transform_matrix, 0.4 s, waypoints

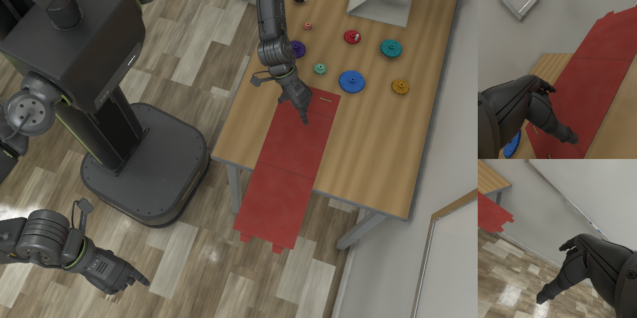R 423 -382 279, 0 0 -100, 100 0 0, 61, tips 13 -11 103, 13 89 104, 5 37 62, -9 33 56, -18 32 51. L 526 202 55, 1 -3 -100, -96 26 -2, 60, tips 13 10 103, 13 -87 104, 5 -37 62, -8 -33 56, -18 -32 51. Base. Camera 681 -348 1160, -19 30 -94, 87 49 -2
right matrix: 0.000 1.000 -0.001 0.423 1.000 0.000 0.002 -0.382 0.002 -0.001 -1.000 0.279; gripper: 0.061; thumb: 0.013 -0.011 0.103; index: 0.013 0.089 0.104; middle: 0.005 0.037 0.062; ring: -0.009 0.033 0.056; little: -0.018 0.032 0.051
left matrix: -0.263 -0.965 0.013 0.526 -0.964 0.263 -0.033 0.202 0.028 -0.021 -0.999 0.055; gripper: 0.060; thumb: 0.013 0.010 0.103; index: 0.013 -0.087 0.104; middle: 0.005 -0.037 0.062; ring: -0.008 -0.033 0.056; little: -0.018 -0.032 0.051
base: 0.000 0.000 0.000

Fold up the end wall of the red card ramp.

right matrix: -0.052 0.999 0.004 0.427 0.999 0.052 -0.004 -0.369 -0.004 0.004 -1.000 0.275; gripper: 0.050; thumb: 0.013 -0.004 0.104; index: 0.013 0.078 0.101; middle: 0.006 0.036 0.063; little: -0.018 0.032 0.050
left matrix: -0.289 -0.957 0.035 0.527 -0.957 0.288 -0.036 0.205 0.024 -0.044 -0.999 0.056; gripper: 0.048; thumb: 0.013 0.000 0.102; index: 0.012 -0.080 0.104; middle: 0.005 -0.036 0.062; little: -0.017 -0.032 0.051
base: 0.000 -0.001 0.000
